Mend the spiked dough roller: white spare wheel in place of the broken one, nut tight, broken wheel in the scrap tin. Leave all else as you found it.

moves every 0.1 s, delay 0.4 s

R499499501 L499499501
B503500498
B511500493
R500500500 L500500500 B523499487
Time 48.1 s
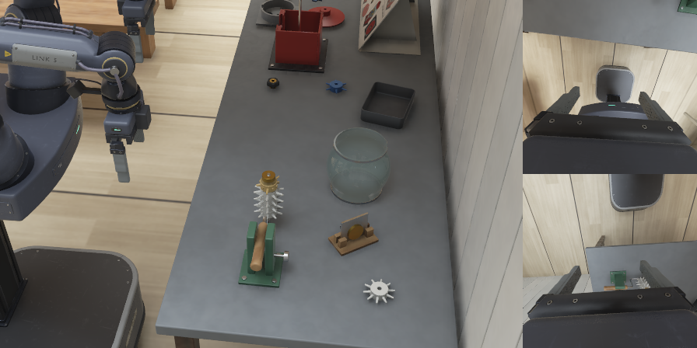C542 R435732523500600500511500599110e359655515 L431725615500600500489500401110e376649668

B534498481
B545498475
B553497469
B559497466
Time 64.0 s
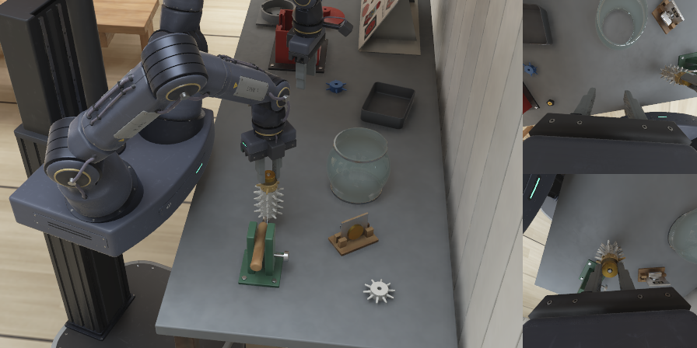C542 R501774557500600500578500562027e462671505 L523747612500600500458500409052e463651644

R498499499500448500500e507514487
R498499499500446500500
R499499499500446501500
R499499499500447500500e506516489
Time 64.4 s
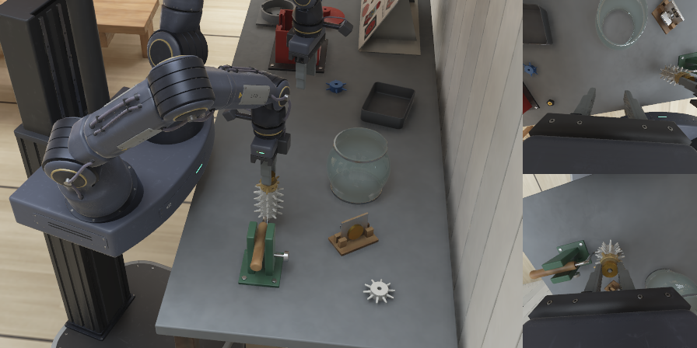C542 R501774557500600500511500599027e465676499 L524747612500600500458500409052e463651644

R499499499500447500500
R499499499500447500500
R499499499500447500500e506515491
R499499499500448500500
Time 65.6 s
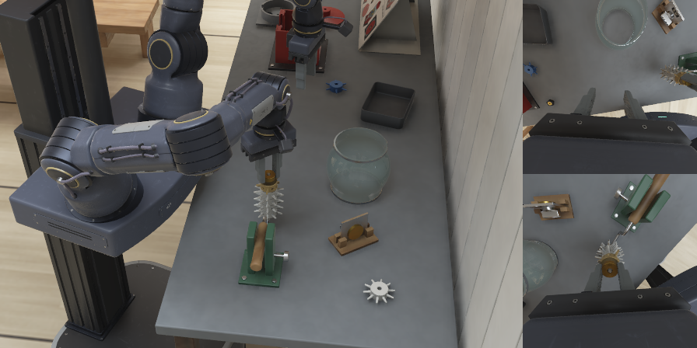C542 R501774557500600500423500437027e472695487 L523747612500600500458500409052e463651644

R499499499500448500500
R499499499500450500500
R499499499500469500500e502508498
R499499499500489500500
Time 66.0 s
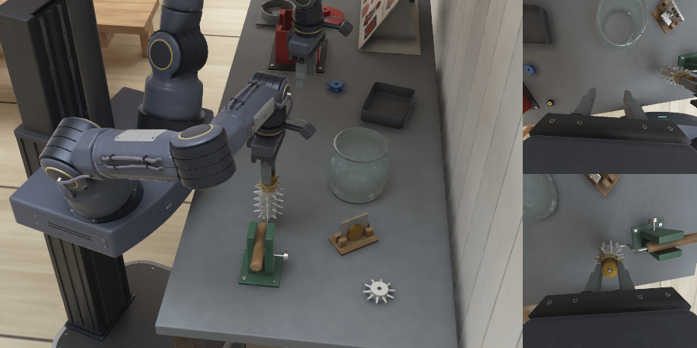C542 R501774557500600500491500400027e473701485 L523747612500600500458500409052e463651644

R499499499500498500500
hold
R499499499500501500510
R499499499500503500500
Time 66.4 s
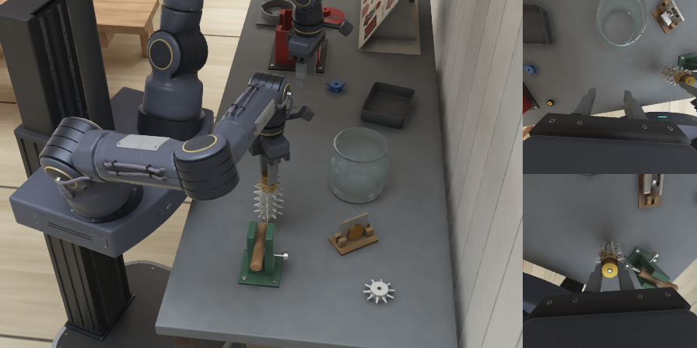C542 R501774557500600500546500411027e474704484 L523747612500600500458500409052e463651644

R499499499500508500500
R499499499500526500500
R498500500500544500500e498490503
R498500501500552500500
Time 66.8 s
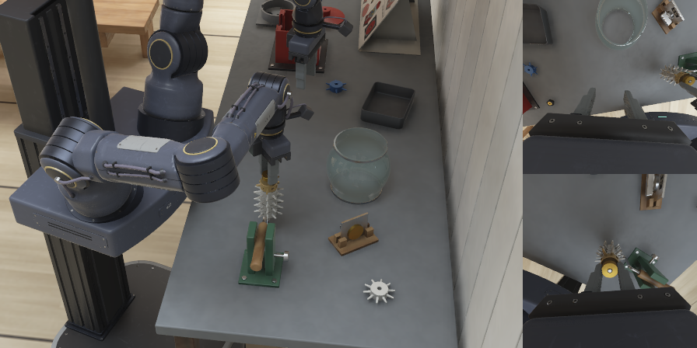C542 R501774557500600500546500411027e474704484 L523747612500600500458500409052e463651644

R498499501500554500500e497488504
R499499500500554500500
R499499500500554500500
R499499500499553500500e497487506
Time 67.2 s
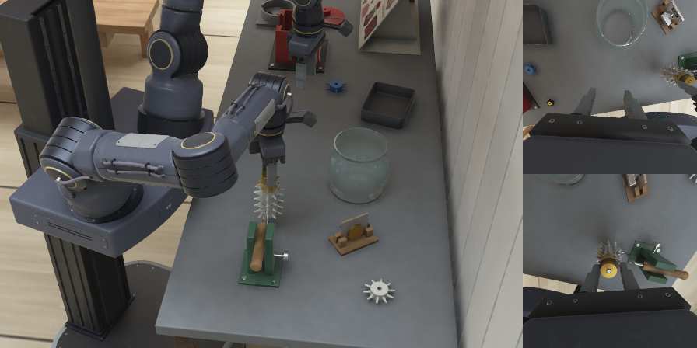C542 R501774556500600500501500400037e473700485 L523747611500600500458500409052e463651644

R499499500500553500500
R499500499500554500500e496488505
R498499500500555500500
R498499500500555500500
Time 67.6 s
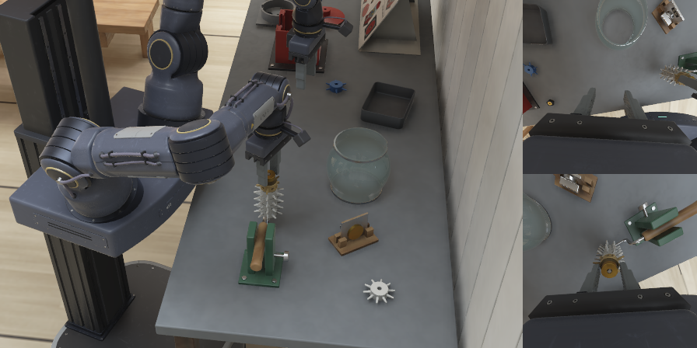C542 R501774557500600500428500430037e472694488 L523747611500600500458500409052e463651644

R499499500500554500500e495486508
R499500500500554500500
R499500499500554500500e495487509
R499499499500553500500
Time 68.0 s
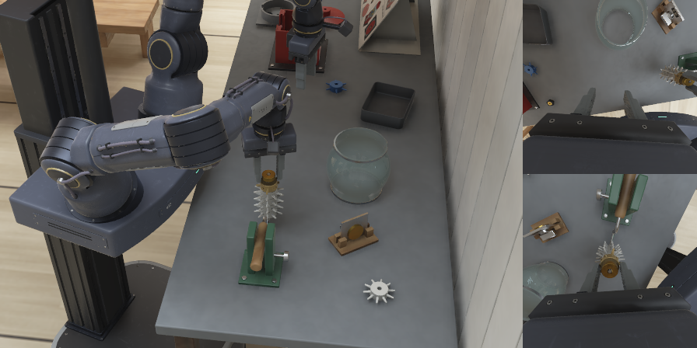C542 R501774557500600500400500503037e469687491 L523747611500600500458500409052e463651644

R499499500500555500500e495487510
R499499500500555500500
R499499500500554500500
R499499500499555500500e494487512
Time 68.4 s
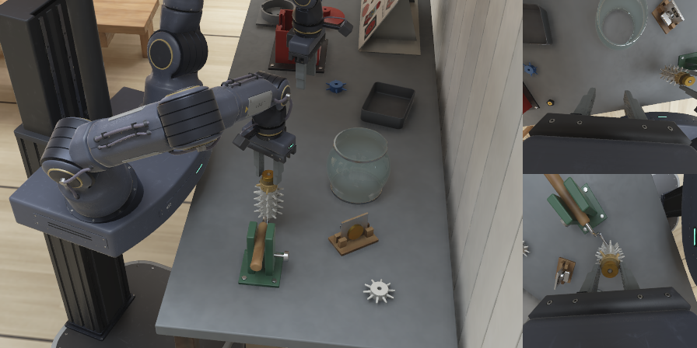C542 R501774557500600500425500567037e468683493 L523747612500600500458500409052e463651644

R499499500500554500500
R499499499500554499500
R498499499500554500500e494488513
R498499500500555500500
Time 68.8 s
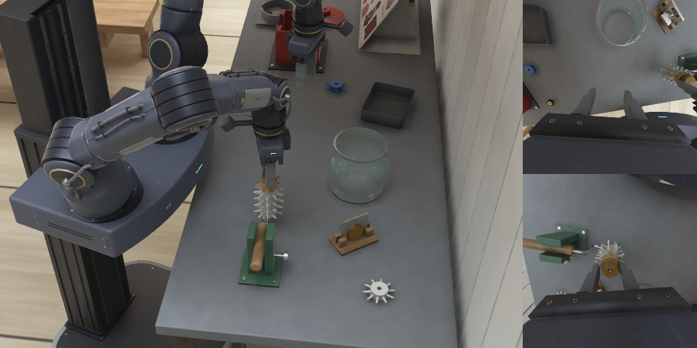C542 R501774557500600500507500600037e465676500 L523747611500600500458500409052e463651644

R499500500500554500500
R499500500500554500500e494490515
R499499500500554499500
R499499499500554499500
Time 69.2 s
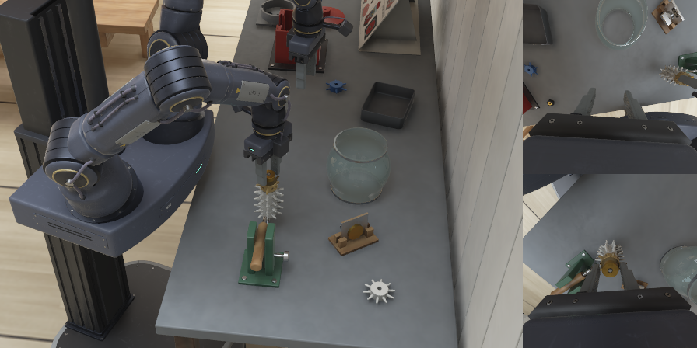C542 R501774557500600500578500563037e462670506 L523747612500600500458500409052e463651644

R499499499500550500500
R499499500500532500500
R499499500500511500500
hold
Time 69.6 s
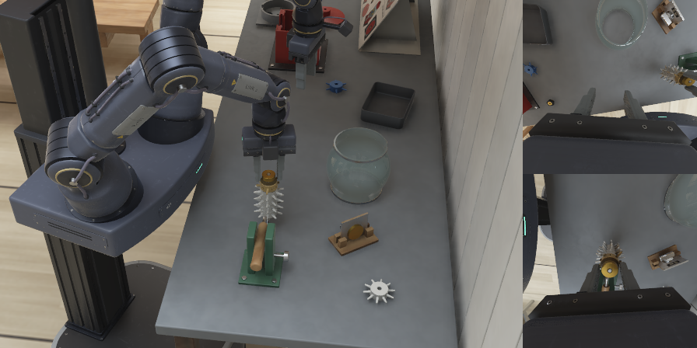C542 R501774557500600500599500488037e459665513 L524747611500600500458500409052e463651644

hold
R499500500500498500477
R498500500500496500500e499499504
R498499500500494500500e498498506
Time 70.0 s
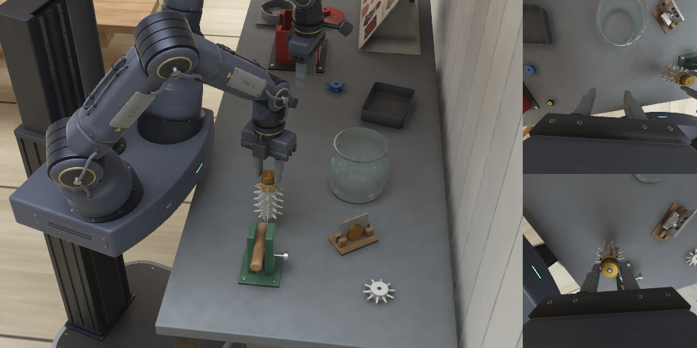C542 R501774557500600500587500451037e458664516 L523747612500600500458500409052e463651644

R499499500500488499500
R499499500500472500500
R499499499500456500500
R499499499500449500500
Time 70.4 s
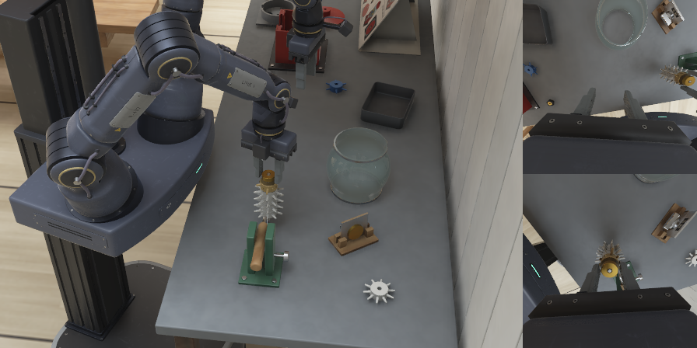C542 R501774557500600500589500455036e457664517 L524747611500600500458500409052e463651644

R499499499500446500500
R499499499500445500500
R499499499500447500500e508512482
R499499499500446500500
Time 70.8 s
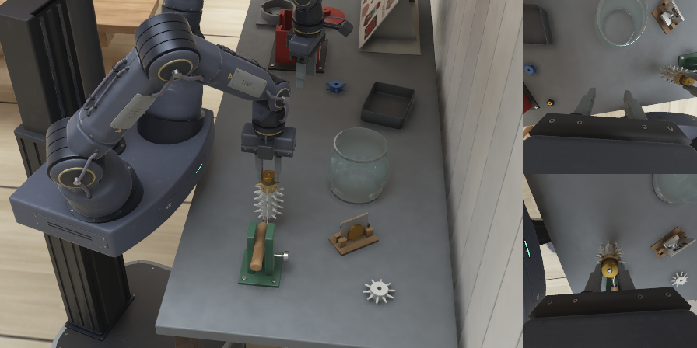C542 R501774557500600500600500500027e459666513 L524747612500600500458500409052e463651644

R499499499500446500500
R499499499500446500500
R499499499500446500500e507514484
R498499499500447500500
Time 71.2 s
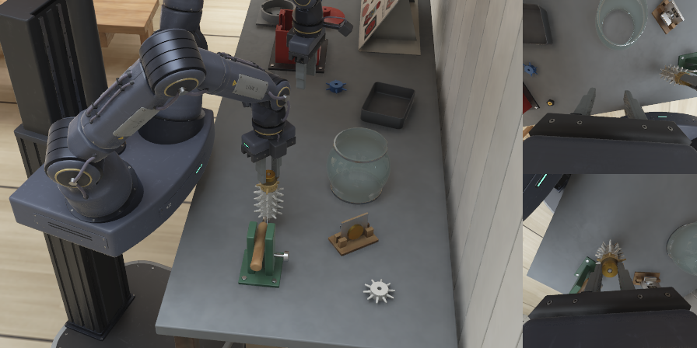C542 R501774557500600500569500572027e462670506 L524747612500600500458500409052e463651644

R498499499500447500500
R498499499500447501500
R499499499500446501500e508516487
R499499499500447500500
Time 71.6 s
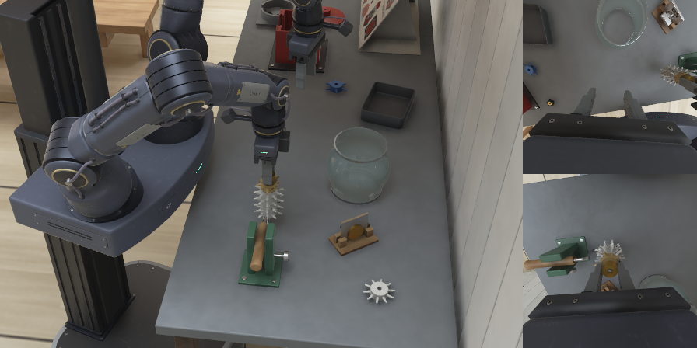C542 R501774557500600500496500600027e464675500 L523747612500600500458500409052e463651644

R499499499500447500500
R499499499500447500500e506516489
R499499499500445500500
R499499499500446500500
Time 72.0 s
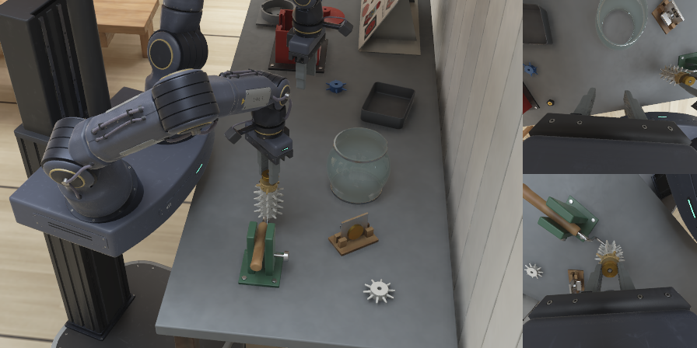C542 R501774557500600500425500567027e467681495 L523747612500600500458500409052e463651644

R499499499500446500500e506516492
R499499499500446500500
R499499499500446500500
R499499499500447500500e505515494
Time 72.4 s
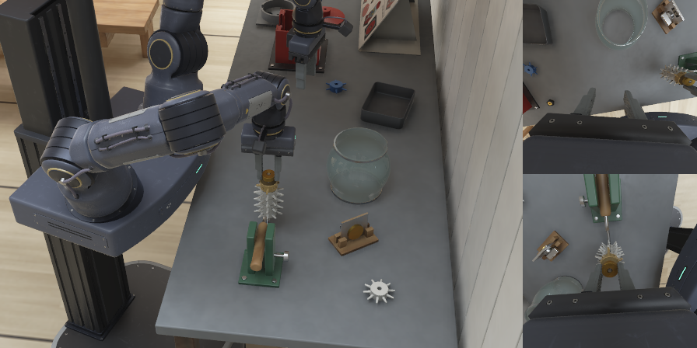C542 R501774557500600500400500504027e469686491 L523747612500600500458500409052e463651644

R499499499500446500500
R499499499500447500500e504515495
R499499499500446500500
R499499499500447500500e504514496
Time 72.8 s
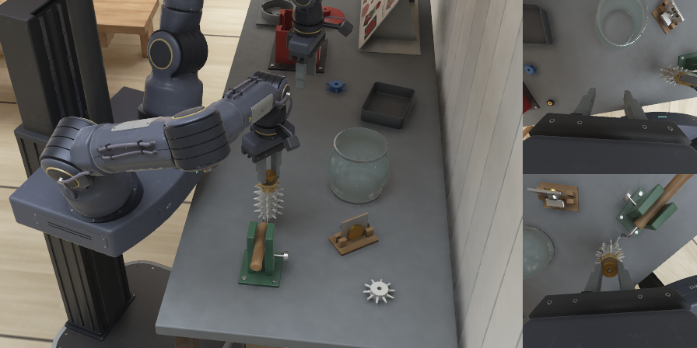C542 R501774557500600500435500424027e471694487 L524747612500600500458500409052e463651644

R499499499500450500500
R499499499500468500500
R499499499500488500500
hold
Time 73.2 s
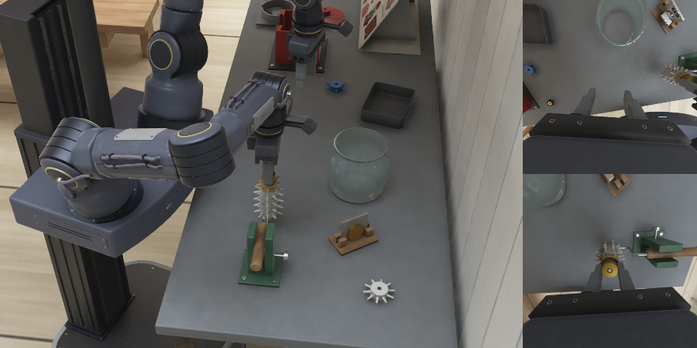C542 R501774557500600500508500400027e473700485 L523747612500600500458500409052e462651644

hold
R499499499500500500500
hold
hold
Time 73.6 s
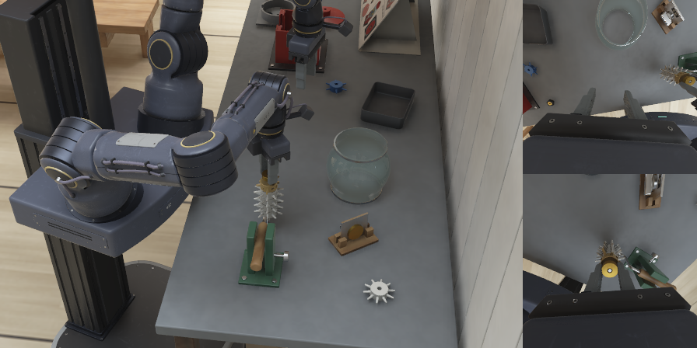C542 R501774557500600500545500411027e473702485 L523747612500600500458500409052e463651644

hold
R499499499500503500510
R499499499500509500500
R499499499500527500500
R499499500500544500500e497489503
R498500501500552500500
R498500500500555500500e496487504
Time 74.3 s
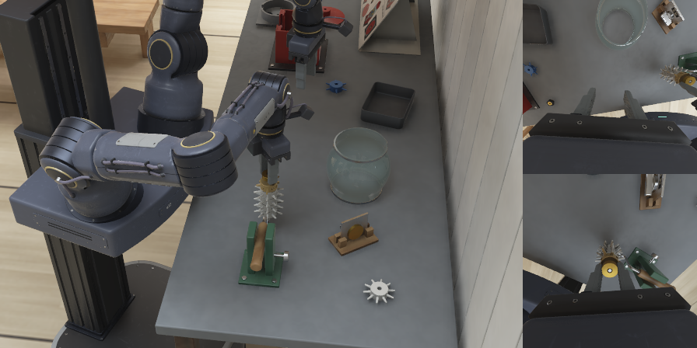C542 R501774557500600500543500410027e473701485 L523747612500600500458500409052e463651644

R498499500499555500500
R499499500500555500500e496486507
R499499500500555500500
R499499500500555500500e496487506
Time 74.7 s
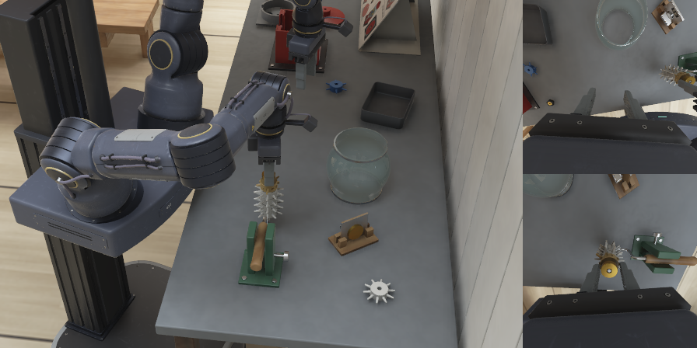C542 R501774557500600500491500400037e472697486 L524747611500600500458500409052e463651644

R499499500500554500500
R499500499500553500500
R498499500500555500500e495486509
R498499500500554500500
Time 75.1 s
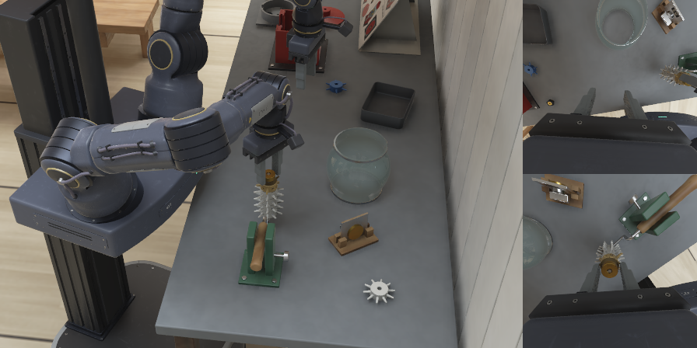C542 R501774557500600500415500447037e470689490 L523747611500600500458500409052e463651644

R499499500500555500500
R499499500500554500500e495487511
R499499500500554500500
R499500500500555500500
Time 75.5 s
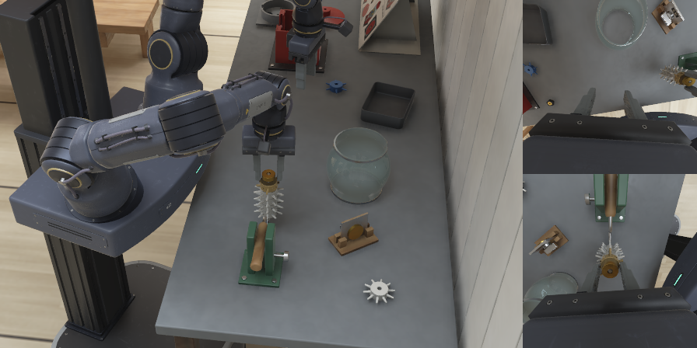C542 R501774557500600500403500525037e468683493 L523747611500600500458500409052e463651644

R499499499499555500500e494487512
R499499499500553500500
R499499500500554499500
R498499500500555500500
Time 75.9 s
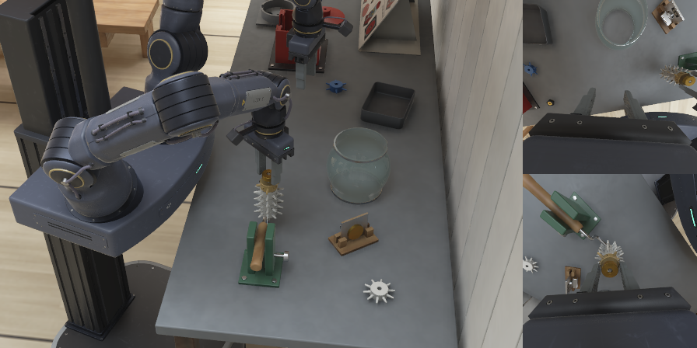C542 R501774557500600500442500581037e466678497 L523747612500600500458500409052e463651644

R499499500500553500500e494490513
R499500499500554500500
R499500499500554500500
R499499500500554499500e494490515
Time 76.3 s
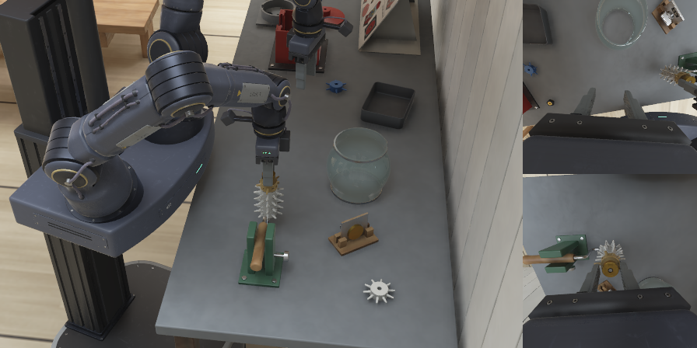C542 R501774557500600500528500596037e462671505 L523747611500600500458500409052e463651644

R499499500500554499500
R499499500500554500500
R499499500500555500500
R498499500500551500500
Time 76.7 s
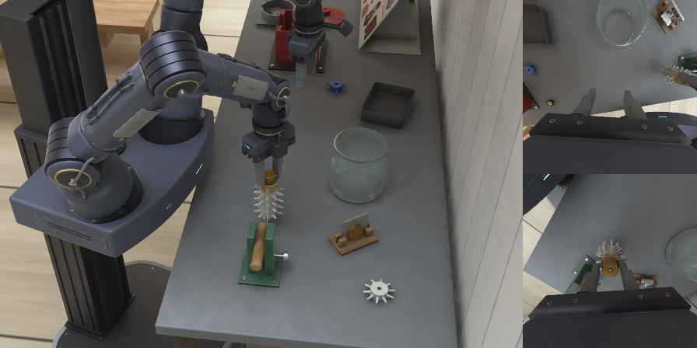C542 R501774556500600500589500545037e460667511 L524747611500600500458500409052e463651644

R499499500500531500500
R499499499500511500500
R499500499
hold
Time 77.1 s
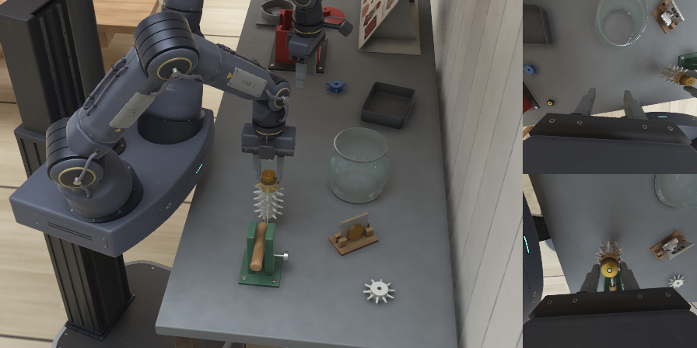C542 R501774557500600500594500467037e456663519 L524747612500600500458500409052e463651644

R499500500500499499477
R499499500500498500500
R498499499500496500500
R499499499500494500500
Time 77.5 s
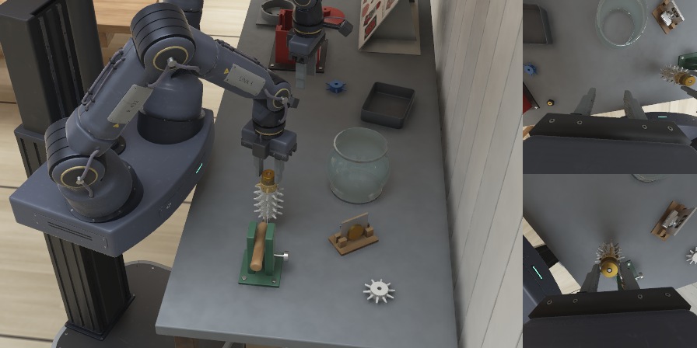C542 R501774557500600500587500450037e456662520 L524747611500600500458500409052e463651644

R499499500500489500500
R499500500500473500500
R499500499500456500500
R499500499500448500500
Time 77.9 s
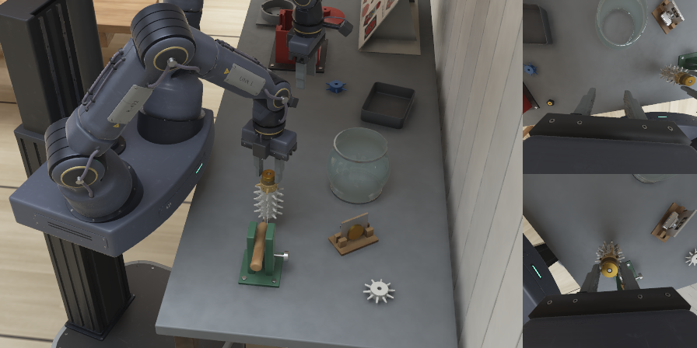C542 R501774557500600500589500454037e456662519 L524747612500600500458500409052e463651644

R499500499500446500500e508510481
R499500499500446500500
R499500499500447500500
R499500499500448500500
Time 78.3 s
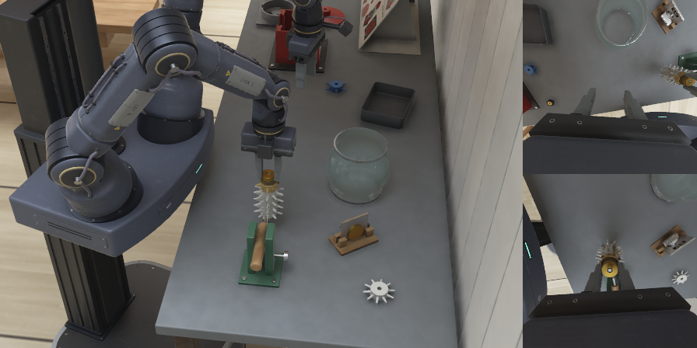C542 R501773557500600500600500499027e458664515 L523747612500600500458500409052e463651644

R499500499500446500500e508513483
R499500499500446500500
R498500499500447500500
R498500499500446500500
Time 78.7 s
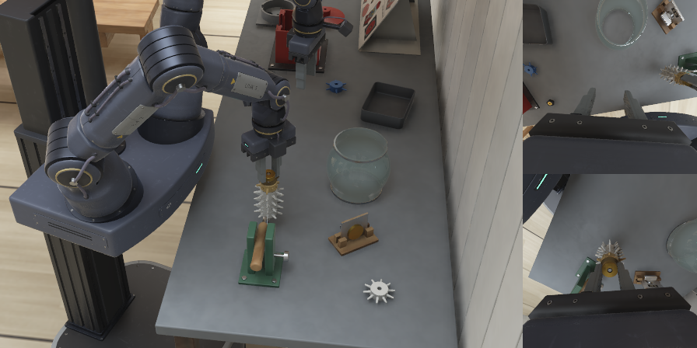C542 R501773557500600500571500570027e461668508 L524747612500600500458500409052e463651644

R498500499500447501500e508515485
R498500499500447500500
R499500499500446500500
R499500499500446500500e507516488
